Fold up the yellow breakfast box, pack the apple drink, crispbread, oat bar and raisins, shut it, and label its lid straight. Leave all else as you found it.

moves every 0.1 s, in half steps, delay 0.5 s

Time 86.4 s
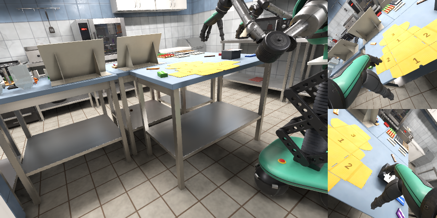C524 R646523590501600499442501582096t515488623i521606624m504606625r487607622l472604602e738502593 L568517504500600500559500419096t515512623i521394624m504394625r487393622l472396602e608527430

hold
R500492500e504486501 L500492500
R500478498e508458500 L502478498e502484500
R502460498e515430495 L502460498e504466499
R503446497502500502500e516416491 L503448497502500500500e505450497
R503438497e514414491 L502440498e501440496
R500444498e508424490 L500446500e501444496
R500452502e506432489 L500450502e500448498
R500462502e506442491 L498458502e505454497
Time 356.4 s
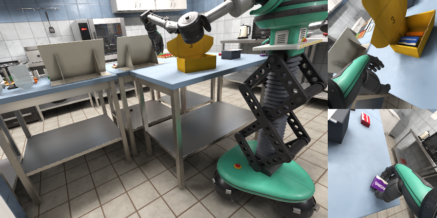C524 R708563628500600500494500600037t516518624i521571625m504571625r487570622l472567609e746511526 L490531531500600500475500403056t515489625i521418625m504418625r487417622l472415609e530501445

hold
R450496475500482500500
R403494448500466500500e505492497
R374494429500456498500e506488501
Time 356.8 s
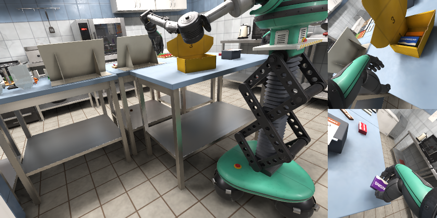C524 R708551627500600500494500600037t516518624i521571625m504571625r487570622l472567609e747509527 L489531531500600500475500403056t515489625i521418625m504418625r487417622l472415609e530501445

R377492428498454498500t499512498e506488510
R377490428498454500500e502490519
R379486428500454502500e499486531
R379482428500456502500
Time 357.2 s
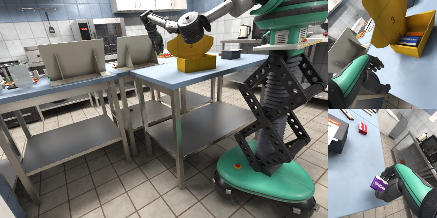C524 R702551625500600500486500599037t516518624i521571625m504571625r487570622l472567609e747509527 L490531531500600500475500403056t515489625i521418625m504418625r487417622l472415609e530501445

R381480427500456502500
R379476424500454502500
R381474425498454500500
R392476433498460500500
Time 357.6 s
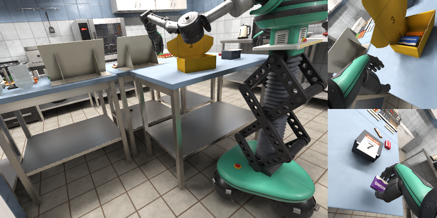C524 R678549611501600500457500590037t516518624i521571625m504571625r487570622l472567609e748506530 L489531531500600500475500403056t515489625i521418625m504418625r487417622l472415609e530501445

R407478441500464502500
R415480447500468502500e453512555
R412480446500466502500e429574534
R400478443498464502500e405598530
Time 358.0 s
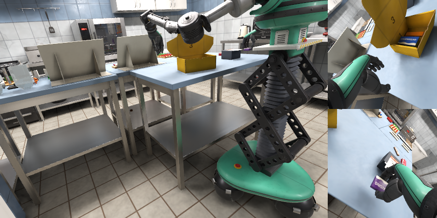C524 R654545596500600500432500573037t516518624i521571625m504571625r487570622l472567609e745501544 L490531531500600500475500403056t515489625i521418625m504418625r487417622l472415609e530501445

R388480443498460502500e387586537
R379480443500456500500e373570540
R372484447500454500500
R367486452500454502500t498512498
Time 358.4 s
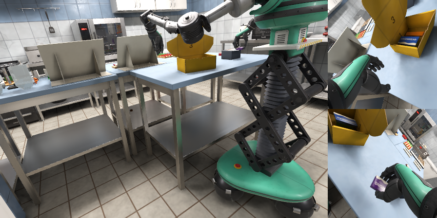C524 R635540585501600500416501554037t516518624i521571625m504571625r487570622l472567609e736502556 L489531531500600500475500403056t515489625i521418625m504418625r487417622l472415609e530501445

R365490460500456502500
R364496468500456502500
R362500478500456502500
R362506484498458502500
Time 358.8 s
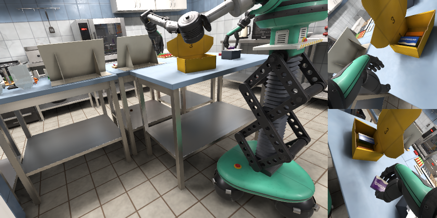C524 R612537573501600500404501527037t516518624i521571625m504571625r487570622l472567609e711517564 L490531531500600500475500403056t515489625i521418625m504418625r487417622l472415609e530501445

R376530487500462502500
R398562490499468504500
R437600496499482504500
R475622503
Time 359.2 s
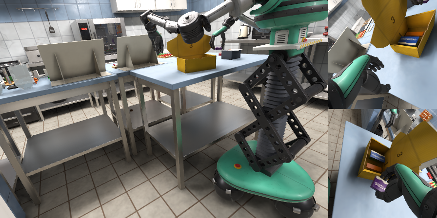C524 R585535565501600500400501496037t515518624i521570625m504571625r487570622l472567609e682519568 L489531531500600500475500403056t515489625i521418625m504418625r487417622l472415609e530501445

R499606504
R505570505500502502500
R503530505
R503514503
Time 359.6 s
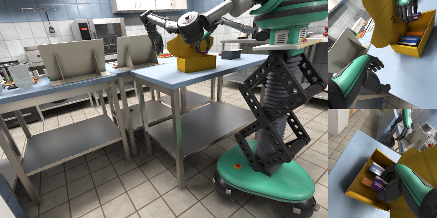C524 R561543562501600500405501470037t515518624i521570625m504571625r487570622l472567609e663517565 L489531531500600500475500403056t515489625i521418625m504418625r487417622l472415609e530501445

hold
Rt500513498
hold
Rt500507499i500496499m500498499r500499500
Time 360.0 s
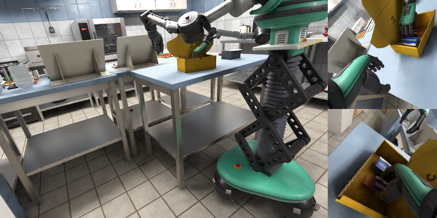C524 R560561562500600500405500469037t515518624i521570625m504571625r487570622l472567609e665521562 L490531531500600500475500403056t515489625i521418625m504418625r487417622l472415609e530501445

Rt500501500i500499500m500499500r500499500
Rt500499500i500501500m500501500r500501500l500501500
Rt500499500i500502500m500502500r500502500l500502500
Rt500498500i500502500m500503500r500503500l500503500
Rt500498500i500503500m500503500r500503500l500504500
R500498500t500495500i500507500m500507500r500508500l500510500
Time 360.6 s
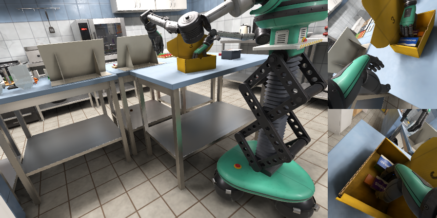C524 R560561562500600500405500470040t515517625i521571625m504571625r487571622l472567609e665522561 L489531531500600500475500403056t515489625i521418625m504418625r487417622l472415609e530501445

Rt500498500l500510500
Rl500508500
Rl500505500
hold
R500498500
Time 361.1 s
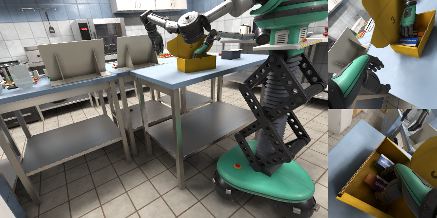C524 R560562562500600500405500470047t514514625i521576626m504576625r487576622l472573609e665522561 L489531531500600500475500403056t515489625i521418625m504418625r487417622l472415609e530501445

R500496500
hold
R500472500
R500422500
R506380501
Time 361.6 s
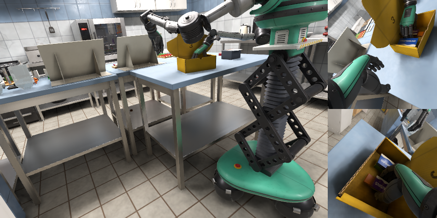C524 R560561562500600500405500470052t514513625i521580625m504580625r487580622l472582609e665522561 L489531531500600500475500403056t515489625i521418625m504418625r487417622l472415609e530501445

R522370501500498500500
R553396503500496500500
R592438508500492500500
R623476517498490498500
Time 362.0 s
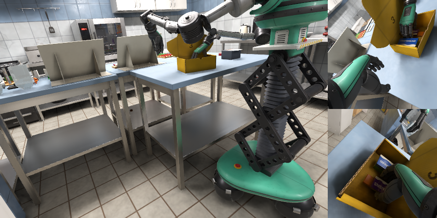C524 R560555562500600500405500470052t514513625i521580625m504580625r487580622l472582609e665520563 L489531531500600500475500403056t515489625i521418625m504418625r487417622l472415609e530501445

R637492528498490498500
R634496542498490498500
R628496553500488498500
R621496565500488498500
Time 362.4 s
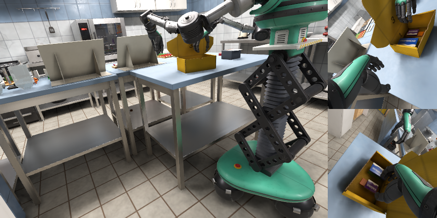C524 R569534563499600501405500467052t514513625i521580625m504580625r487580622l472582609e670516569 L489531531500600500475500403056t515489625i521418625m504418625r487417622l472415609e530501445

R611494580498488498500
R600494596498488498500
R584494611498490498500
R570496620500490498500
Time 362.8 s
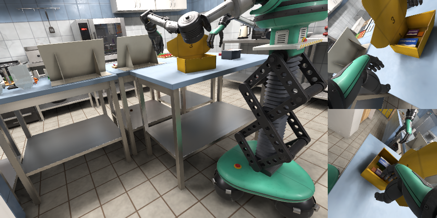C524 R595533571499600500408500461052t514513625i521580625m504580625r487580622l472582609e693515571 L490531531500600500475500403056t515489625i521418625m504418625r487417622l472415609e530501445

R556494625500490498500
R540494605500490500500
R520496560
R506500518
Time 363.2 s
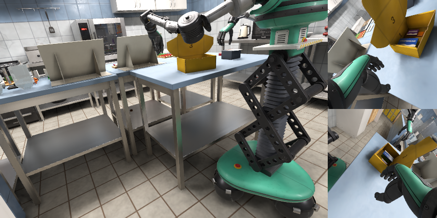C524 R616531589500600500411500454052t514513625i521580625m504580625r487580622l472582609e708510571 L490531531500600500475500403056t515489625i521418625m504418625r487417622l472415609e530501445

hold
hold
hold
B499504498
